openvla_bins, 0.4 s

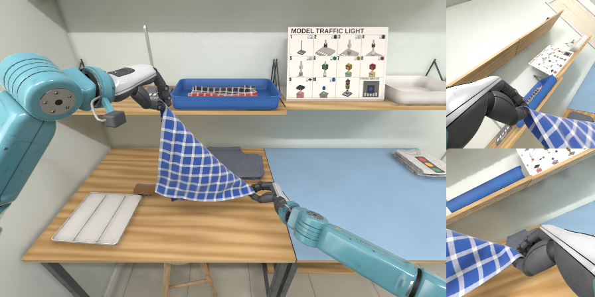R 91 148 667, -83 11 55, 43 -52 74, 1, tips 17 42 122, 21 56 123, 4 60 124. L -138 -103 463, 26 35 90, -36 90 -25, 0, tips 15 -43 123, 21 -54 125, 4 -54 124. Base. Head 0 34. Camera 1478, 0 -83 -56

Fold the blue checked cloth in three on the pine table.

129 128 128 128 128 128 0 128 128 128 128 128 128 128 128 128 127 129 128 128 128 127 0 128 128 128 128 128 128 128 128 128 128 128 128 128 128
